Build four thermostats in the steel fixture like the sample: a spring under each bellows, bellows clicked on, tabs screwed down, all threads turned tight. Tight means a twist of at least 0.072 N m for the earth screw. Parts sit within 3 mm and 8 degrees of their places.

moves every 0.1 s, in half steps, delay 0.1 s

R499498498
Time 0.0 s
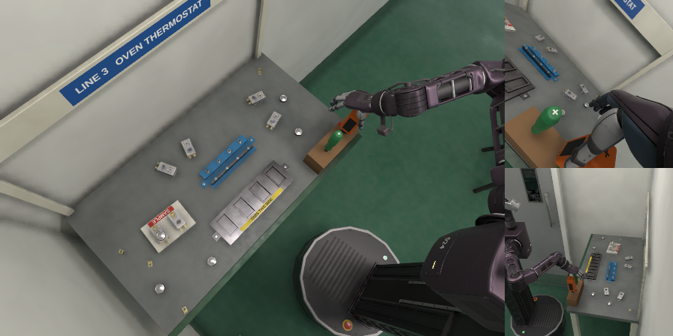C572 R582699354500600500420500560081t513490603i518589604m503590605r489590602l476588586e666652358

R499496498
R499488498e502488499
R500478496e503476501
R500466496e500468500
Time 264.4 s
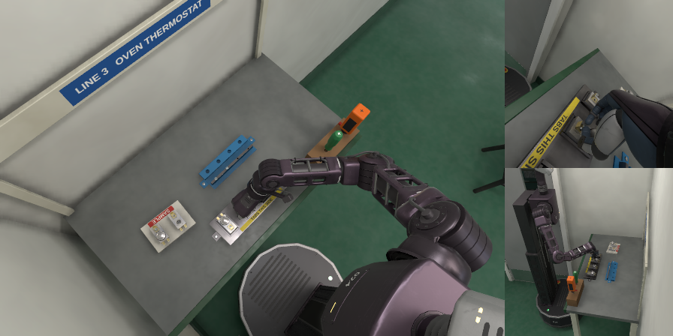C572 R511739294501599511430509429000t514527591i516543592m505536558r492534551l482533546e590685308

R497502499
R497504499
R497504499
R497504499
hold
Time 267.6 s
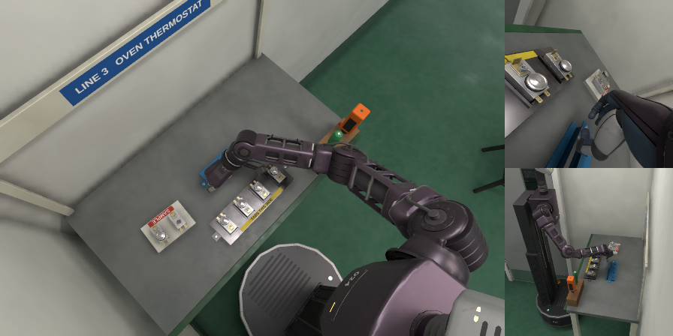C572 R488738317486598515430501428010t515524591i514556591m505536562r492534555l482533550e571681310

R487518510502500504500
R495512503
R497506499
R499504498
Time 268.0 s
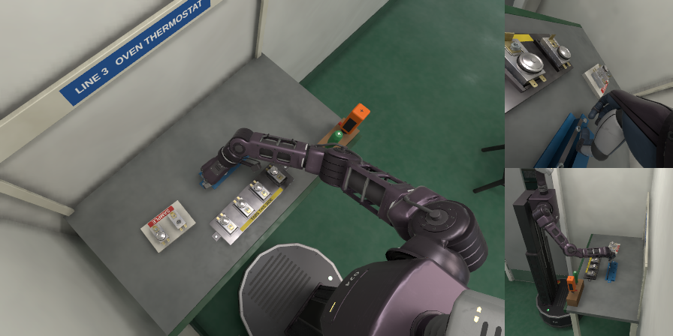C572 R485741320484597515430500428010t515524591i514556591m505536562r492534555l482533550e566681309

hold
hold
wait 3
R504510498
R506518499
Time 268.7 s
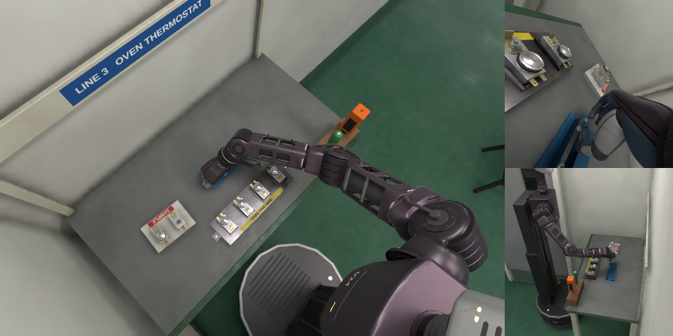C572 R485741320484597516430500428010t515524591i514556591m505536562r492534555l482533550e566681309

R504518498
R501510497
R499504498
hold
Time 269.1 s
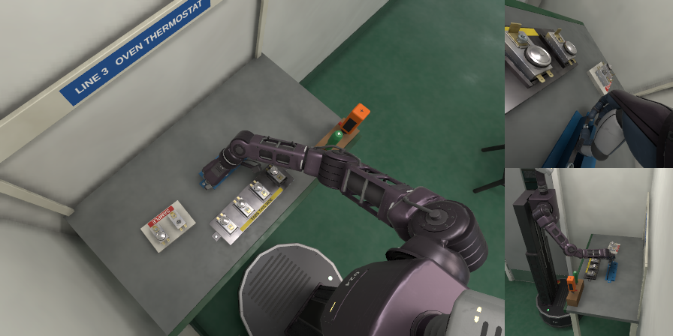C572 R486745320484597516430500428010t515524591i514556591m505536562r492534555l482533550e565681308

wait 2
Rt500505499i501495500
hold
Rt500504500
Ri500495500
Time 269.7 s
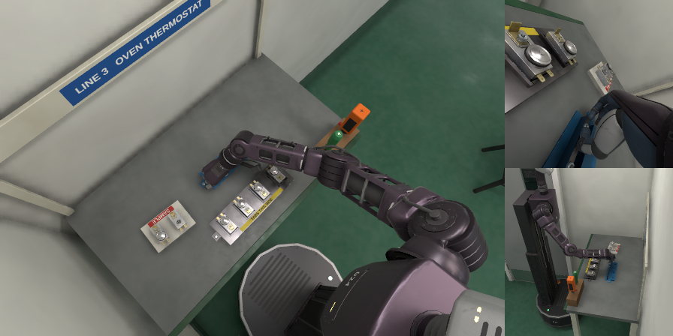C572 R486745320484597516430500428007t515526590i515553591m505536562r492534555l482533550e565681308

Rt500496500i500495500
Ri500495500
Ri501495500
Ri501495500
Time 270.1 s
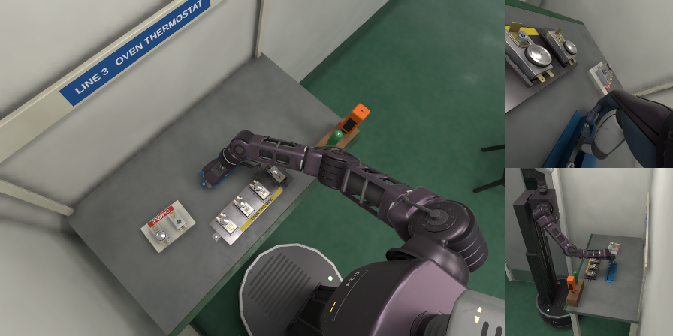C572 R486745320484597516430500428004t515525590i515547592m505536562r492534555l482533550e565681308

Rt500502499i500499499
Rt500504499i500499498m500500498r500500498l501500498
Ri500499499m500500497
Rr500500498
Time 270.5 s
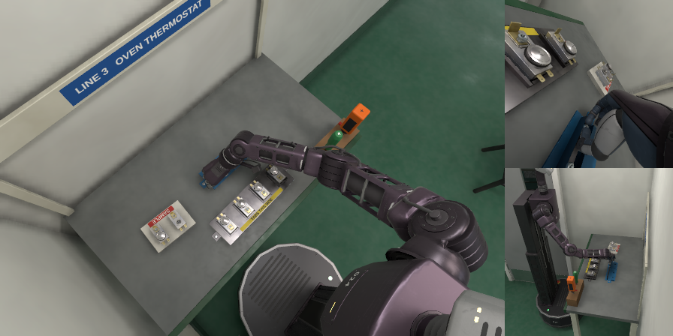C572 R486745320484597516430500428002t515526590i516544591m506536562r492534555l482533549e565681308

Rt500502500m500500498r499500498l500500498
Ri500497499m500500498
R499492498t500503500r500500498
R499478498
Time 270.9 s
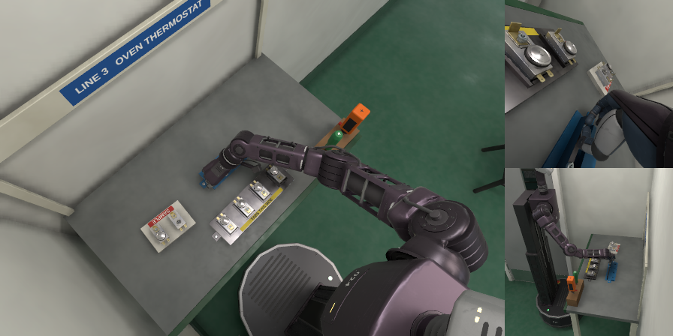C572 R486745320484597516430500428001t514527590i516544591m506537559r491534552l482533547e565681308

R502464490
R508456474
R515460448499500498500
R522464425501500497500
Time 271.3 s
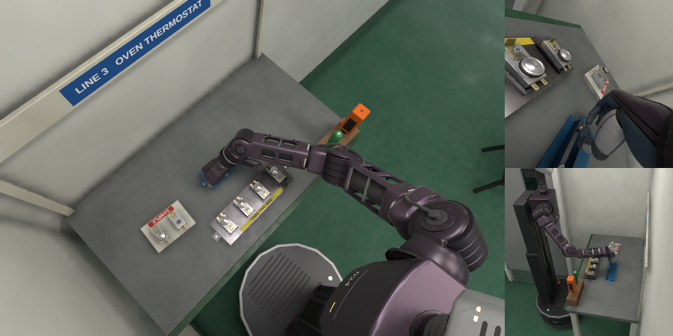C572 R486739318484597516430500428001t514527591i516544591m506536558r492534551l482533546e569681310

R530474404500500496500
R536480388500500496500
R536488385498500496500
R535496391498500496500
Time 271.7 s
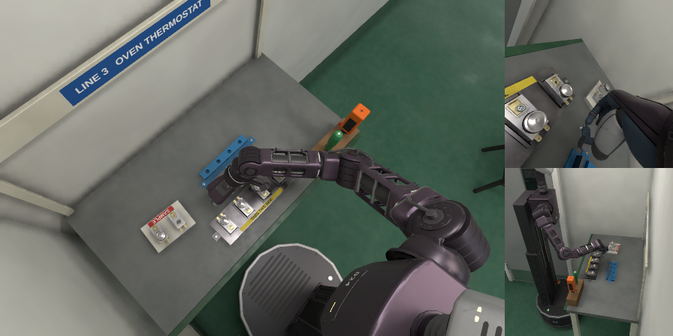C572 R492733300486598516430502429001t514527591i516544591m506536558r492534551l482533546e578685308

R524506411498500496500
R517518439
R509524467
R505524487
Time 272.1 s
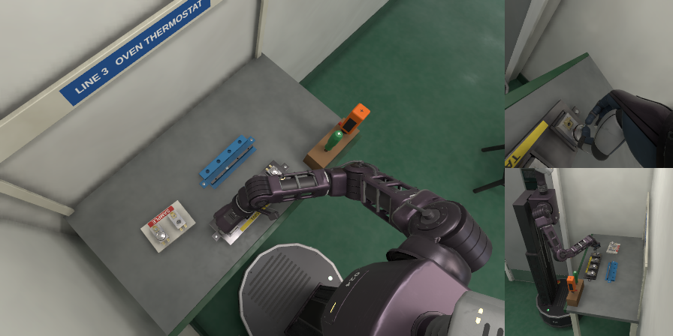C572 R497734282488598516430503429001t514527591i516544591m506536558r492534551l482533546e582689302

R500516496
R497510499
hold
hold
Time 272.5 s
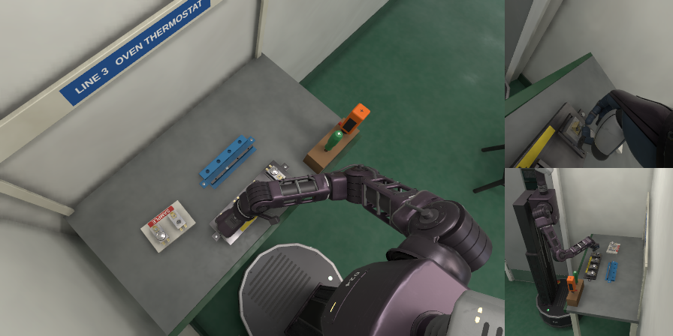C572 R498738281489598515430503429001t514527591i516544591m506536558r492534551l482533546e583690301

R499500498
Rt500504498l500501500
hold
hold
R502502499502502490500
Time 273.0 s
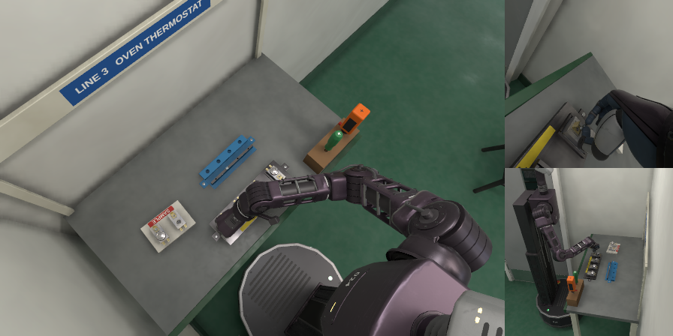C572 R498738281488598515430503428000t514527591i516544592m506536558r492534551l482534546e583690301

R504504500503502483500
R502504499502502486500
R499506498
hold
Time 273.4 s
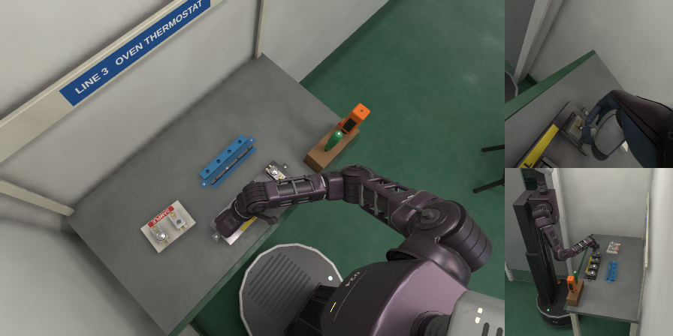C572 R499739281496599517430509429000t514527591i516544592m506536558r492534551l482534546e580690301

hold
R499500498
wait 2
R498500496
R496502497
R496504497
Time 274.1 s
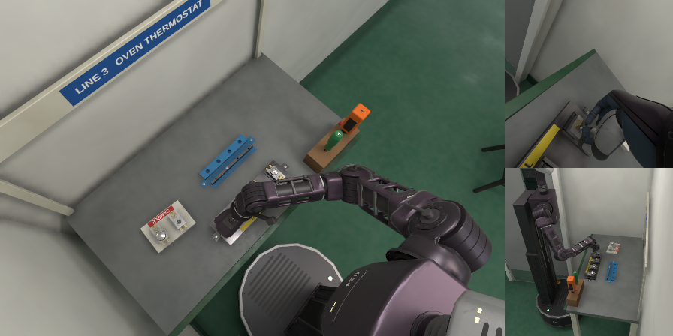C572 R499739281497599516430510429000t514527591i516544592m506536558r492534551l482534546e580690300

R496504497
hold
R497502499
R499502498
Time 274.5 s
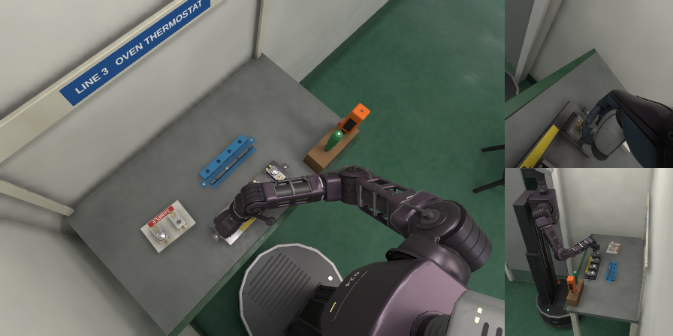C572 R498740281497599516430510429000t514527591i516544592m506536558r492534551l482534546e579690300

hold
hold
R499502498
hold
hold
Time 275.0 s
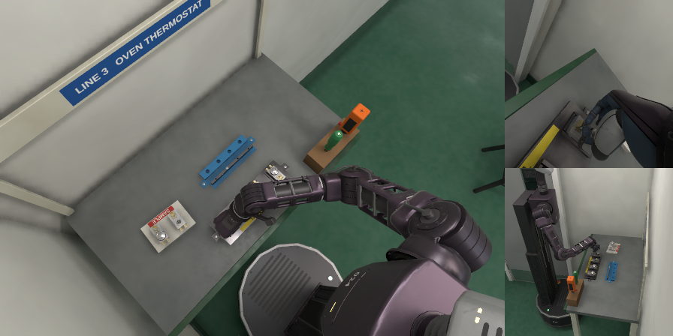C572 R498740281497599517430510429000t514527591i516544592m506536558r492534551l482534546e579690300

hold
R499502498t500502499i500499499
Rt501500500i500499500
R499502498t500498500i500502500
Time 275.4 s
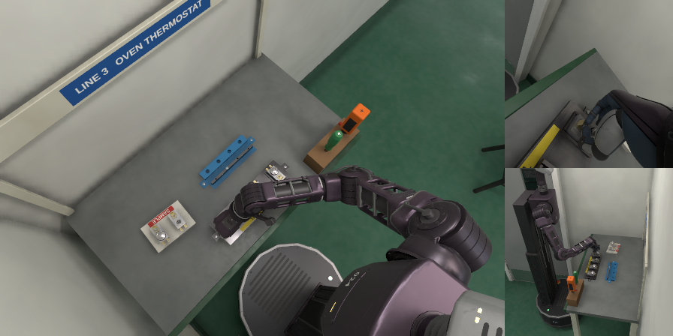C572 R498741281497599517430510429000t514527591i516544592m506536558r492534551l482534546e579690300

R499498498t500495500i499505500
R500484500t499493500i498512500m500500501r500500501l500500501
R500470509t500497500i499510500m500500502r500500502l500499502
R496464533502500504500
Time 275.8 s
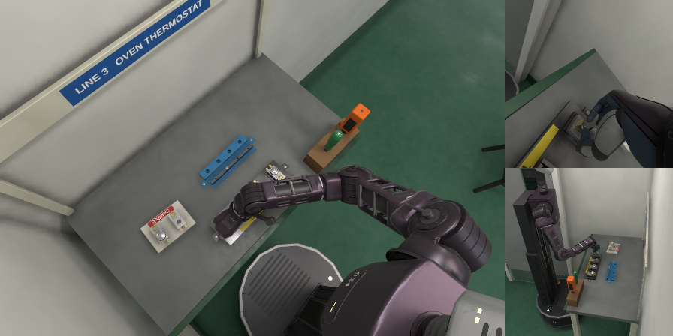C572 R498739281497599516430510429010t514522591i515551592m506536558r492534551l482534547e579690300

R492470559t501502500m500500503r500500502l501499502
R493482583501498506500t500501500m500500503l500500501
R490492600499498507500t500501500r500500502l500500501
R490502613498500510500l500500501
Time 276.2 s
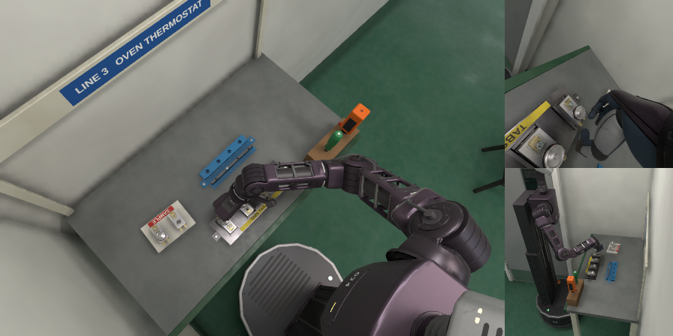C572 R497734294493598517430507429010t515523591i515555592m506536562r492534554l482533549e580686306

R488506621498500510500
R489512618500498509500r500500501
R490518604502498508500
R494522576501500506500
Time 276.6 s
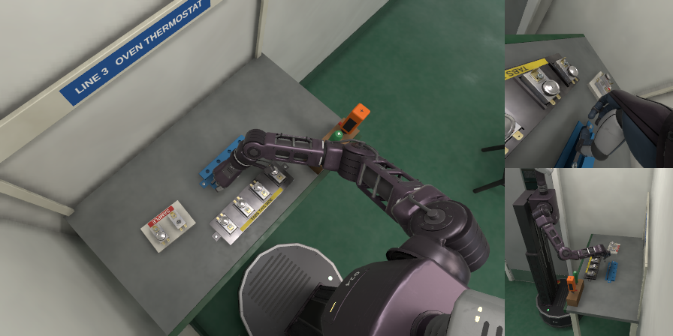C572 R495736319487598515430502428010t515523591i515555592m506536562r492534555l482533550e578681313

R496522548500500504500
R499520525
R499516512503500501500
R498510501
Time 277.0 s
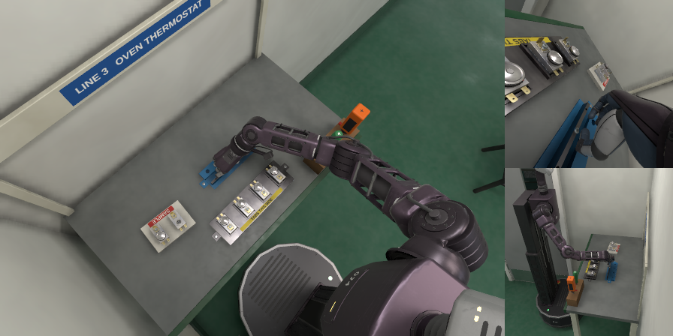C572 R494740328484598515430500428010t515523591i515555592m506536562r492534555l482533550e573679313

R499506498
hold
hold
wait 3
R502510499
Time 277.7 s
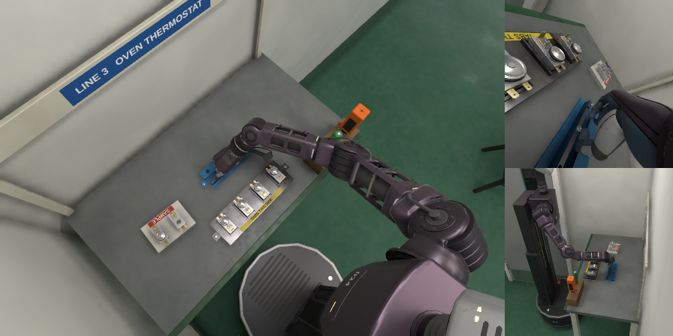C572 R494741329484597516430500428010t515523591i515555592m506536562r492534555l482533550e572679313

R504518500
R504518498
R501510497500500500500
R499504498
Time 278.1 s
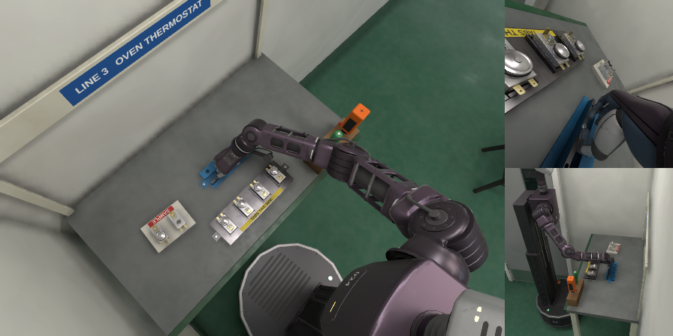C572 R495744329484597516430500428010t515523591i515555592m506536562r492534555l482533550e571680312

hold
R499500498
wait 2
Rt500505500i500495501
hold
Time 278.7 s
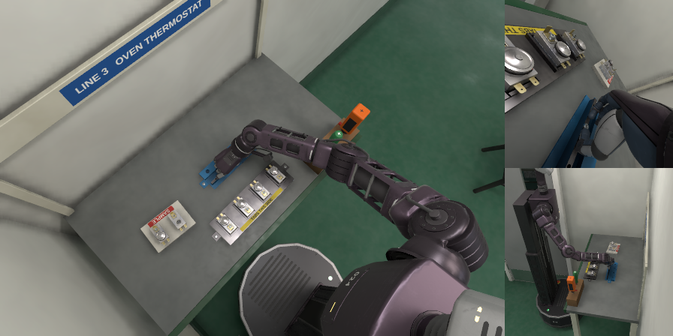C572 R494745329484597516430500428010t515523591i515555591m506536562r492534555l482533550e571680311

Ri500495500
Rt500501500i501495500
Rt500497500i501495500
Ri501495500
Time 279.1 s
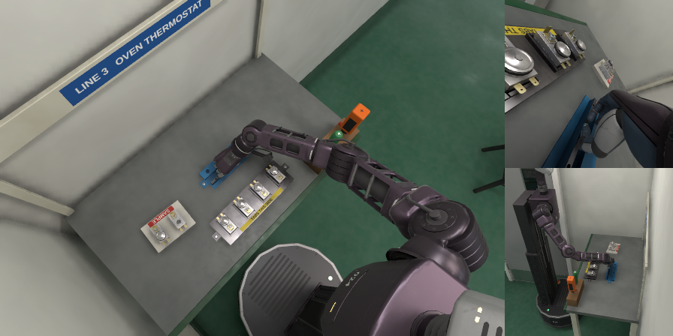C572 R495745329484597516430500428003t515527591i515550592m506536562r492534555l482533550e571680311

Ri500495500
Rt500501499i500499499
Rt500504499i500499499m500500498r500500498l500500499
Ri500499499l500500498
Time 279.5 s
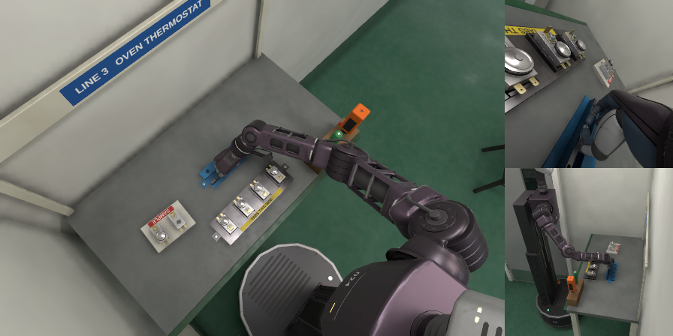C572 R494745329484597516430500428003t514525591i516544591m506536562r492534555l482533550e571680311

R499484498m500500497r500500497
R499458498t500503499i500498499l501500498
R499440498m500500498r500500498
R501438497i500497499m500500498l500501499
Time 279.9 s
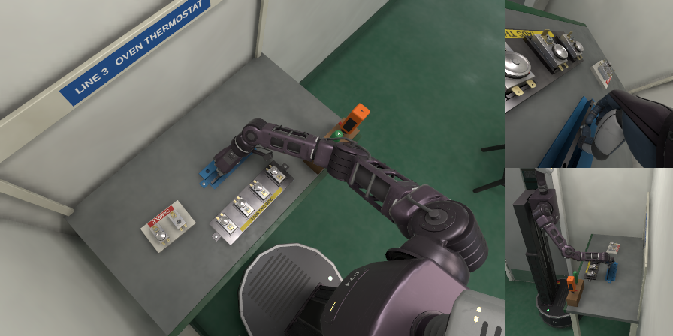C572 R494741329484597516430500428001t514527590i516544591m506537559r492534553l482533548e572679313

R501454497l500501499
R501476497
hold
R499498498
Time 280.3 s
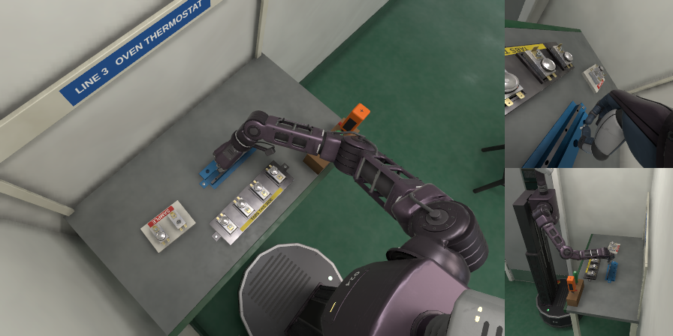C572 R495732329484597516430500428001t514527591i516544592m506537558r492534551l482534546e576677316

hold
B499500500
R501500497 B491500498
B477499495
B461498491
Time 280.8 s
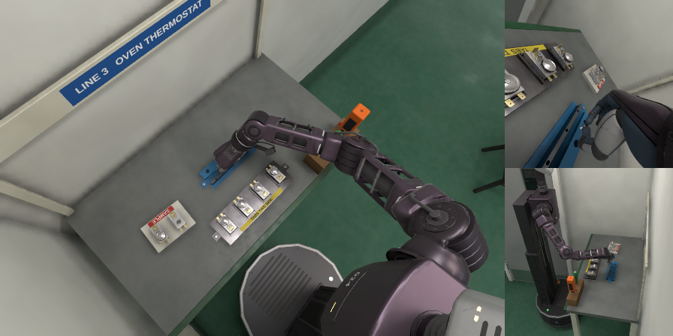C572 R496733328484598515430500429001t514527591i516544592m506537557r492534551l482534546e576677315

B449498488
B442498487
B441498487
B447497488
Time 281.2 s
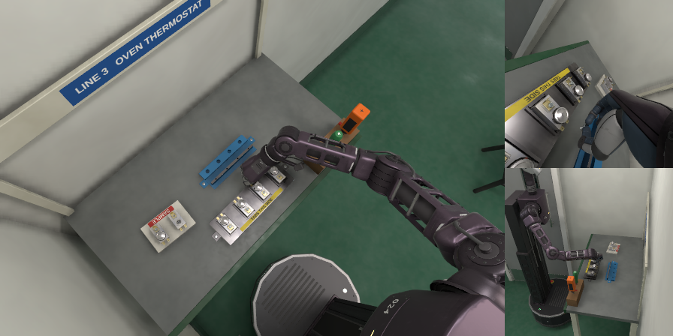C572 R518732317484597516428500431001t514527591i516544592m506537557r492534551l482534546e595677303

B457498490
B471499493
B487500497
hold
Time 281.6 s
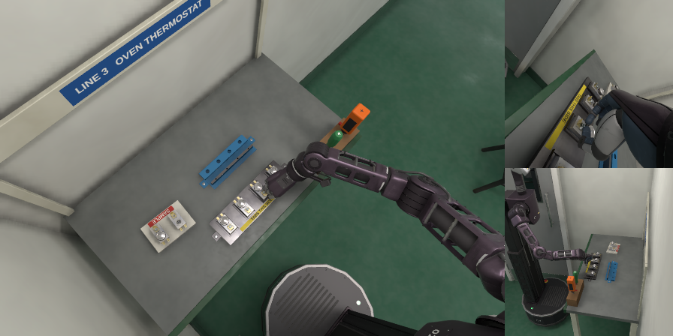C572 R533732308485597517426500433001t514527591i516544592m506537557r492534551l482534546e612677291

hold
hold
hold
hold
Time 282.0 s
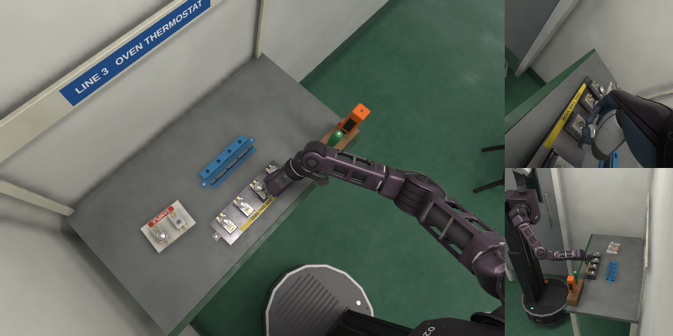C572 R531732309485598517426500433001t514527591i516544592m506537557r492534551l482534546e612677290

hold
hold
hold
R508500521498500496500
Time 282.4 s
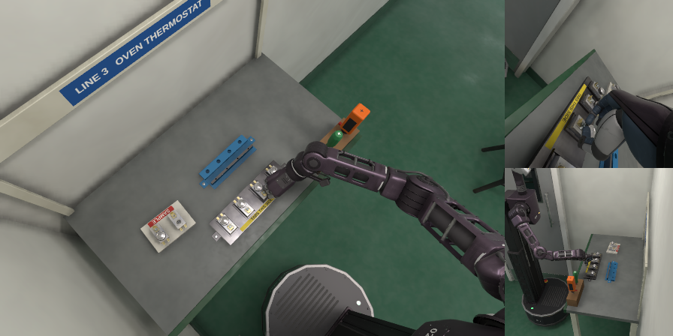C572 R532732308485597517426500433001t514527591i516544592m506537557r492534551l482534546e612677290

R516500543497498493500
R521504554495498489500
R519512553495498489500
R513518538497498493500
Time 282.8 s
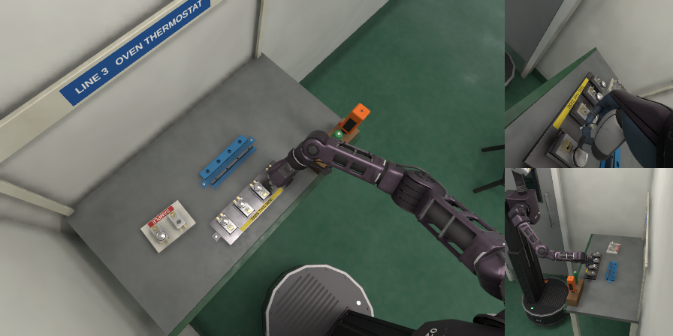C572 R535733317490599514427502432001t514527591i516544592m506537557r492534551l482534546e609675292

R507520519
R503516505
R503512501
R502508499
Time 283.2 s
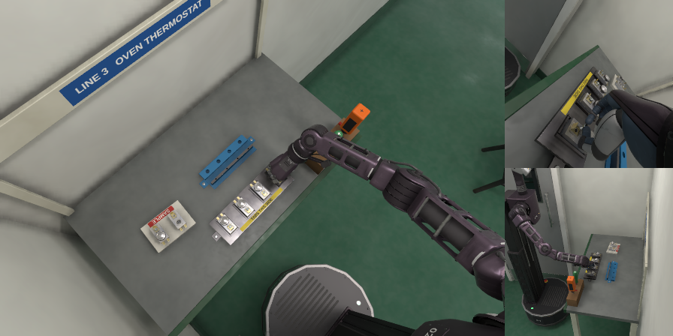C572 R537737321492599512427503431000t514527591i516544592m506537557r492534551l482534546e603672293

hold
R498502496499500498500
hold
hold
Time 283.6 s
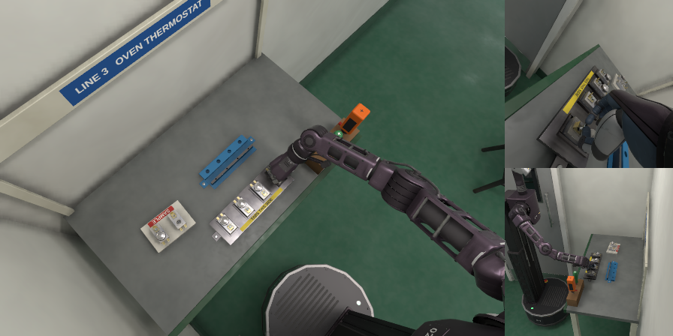C572 R537738321493599512427503431000t514527591i516544592m506537557r492534551l482534546e602672292

hold
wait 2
R504500498503500501500
R506502499
hold
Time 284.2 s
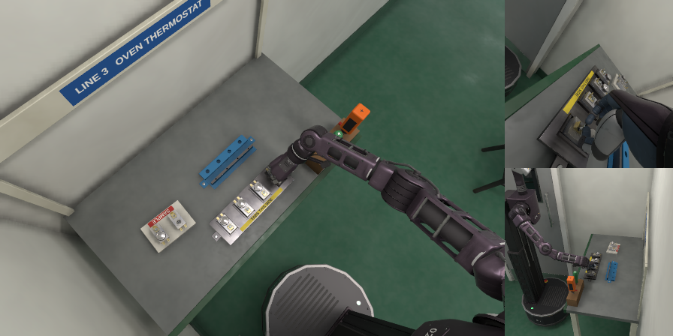C572 R537738321492599513427503431000t514527591i516544592m506537557r492534551l482534546e602672292

R502502499
hold
hold
hold
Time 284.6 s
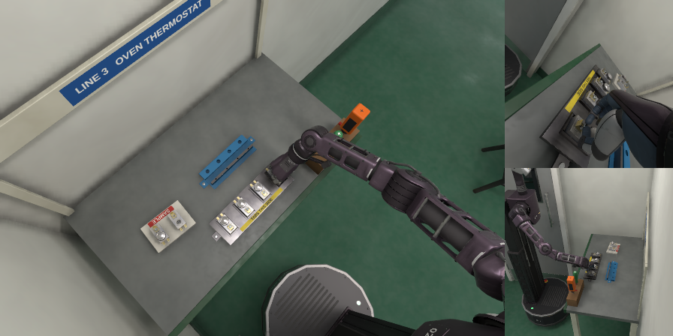C572 R538739322492599513427503431000t514527591i516544592m506537557r492534551l482534546e602673292

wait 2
R498502496
R496504495
R496504495
R496502497
R499502498
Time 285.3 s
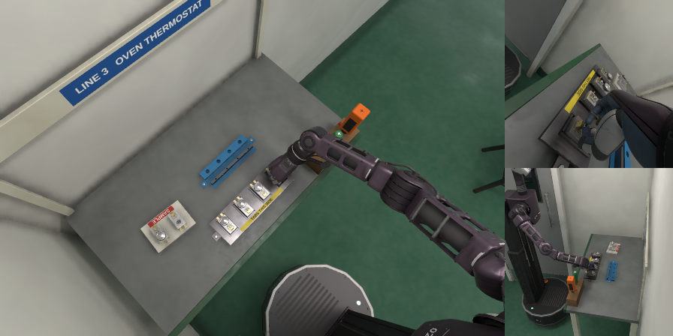C572 R537740321492599513427503431000t514527591i516544592m506537557r492534551l482534546e601673292

hold
R499500498
hold
R501500497
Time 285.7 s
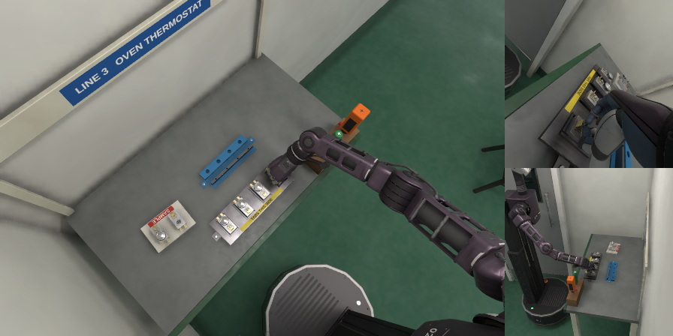C572 R537740321492599513427503431000t514527591i516544592m506537557r492534551l482534546e600672292

R501500497
hold
Rt501503499i501497498
hold
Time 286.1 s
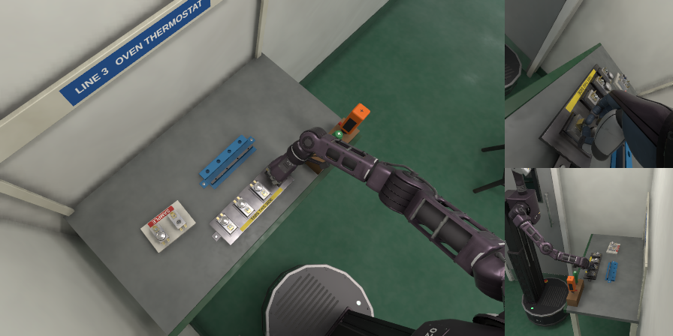C572 R537740321492599513427503431000t514527591i516544591m506537557r492534551l482534546e600673291

hold
hold
hold
hold
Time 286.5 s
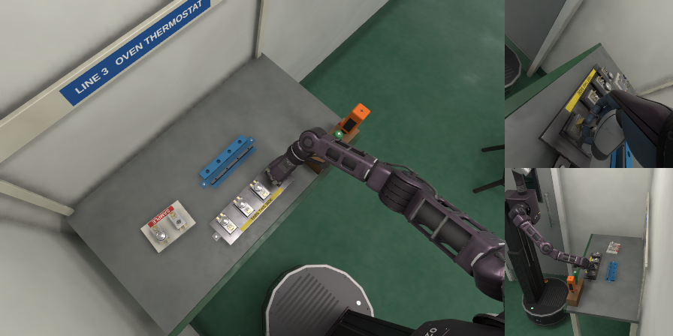C572 R537740321492599513427503431000t515527591i516544591m506537557r492534551l482534546e600673291

hold
Rt500502500i500498499
Rt499500500i500499500
Rt500498500i500502500
R501498497t500495500i500505500
Rt500493500i499511500m500500501r500500501l500500501
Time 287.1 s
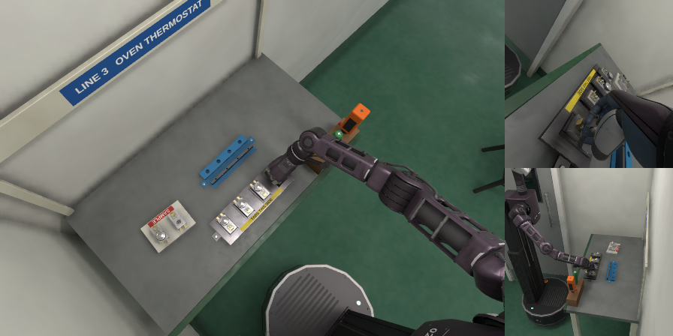C572 R537740321492599513427503431002t514526591i516544591m506537557r492534551l482534546e600673291

Rt500497500m500500503r500500502l500499502
Ri499507500m500500504
Rt500502500i499503500l500499502
Rr500500502
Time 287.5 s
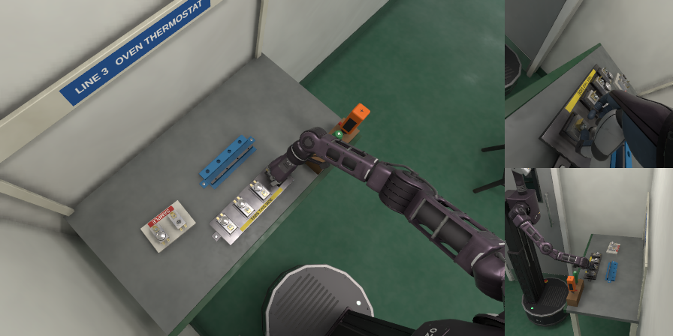C572 R537740321492599513427503431011t514522591i515555591m506536561r492534553l482533548e600673292

Rm499500501l500500502
R501488497
R501472497
R501452497
R499434498
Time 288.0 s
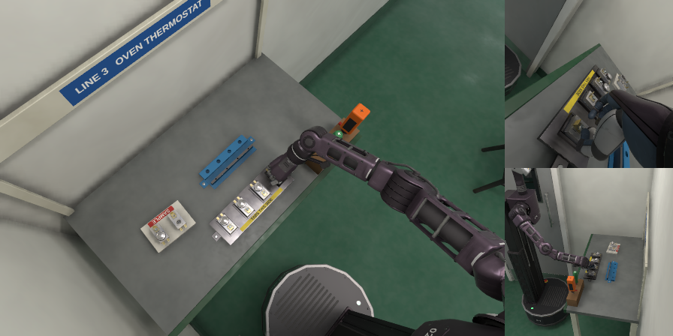C572 R537738321492599513427503431010t514523591i515555591m505536562r492534555l482533550e602672292

R499426498
R499434498e525480521
R500454496e519482517
hold
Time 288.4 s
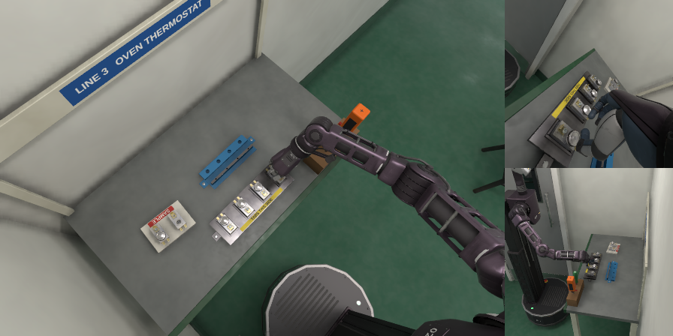C572 R537725322492599513427504431010t514523591i515555591m505536562r492534555l482533550e608670296

R499494498
hold
hold
hold
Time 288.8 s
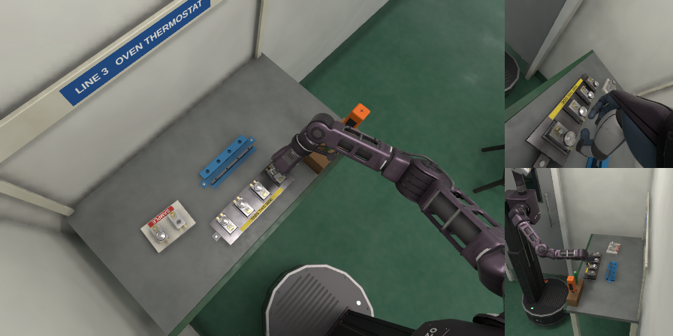C572 R537722321492599513427503431010t514523591i515555591m505536562r492534555l482533550e609668297

Rt500498503i499504505m500500504r500500501
Rt500489511i498514512m500502517r499498512l501499504
Rt500478514i499525513m499519536r498509533l501501522
Rt499471509i502528507m498546538r497539545l497521539
Rt499477502i504519501m499546525r498554534l493550532
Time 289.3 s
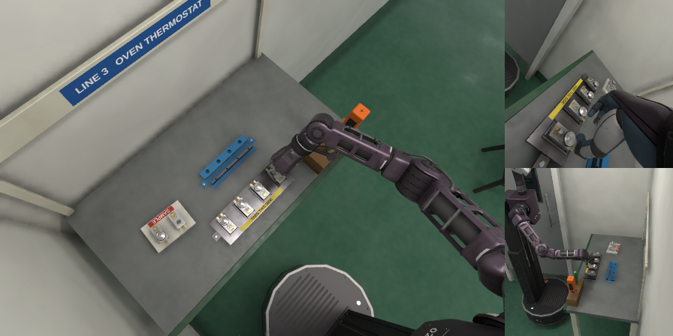C572 R537722321492599513427503431028t515513601i513570604m505538580r491532569l483531557e609668297

Rt499487499i504508499m500532508r499542515l492551515
Rt499494499i503502500m500517500r500524501l497531499
Rr500510499l501512496
Rr500506499l501506497
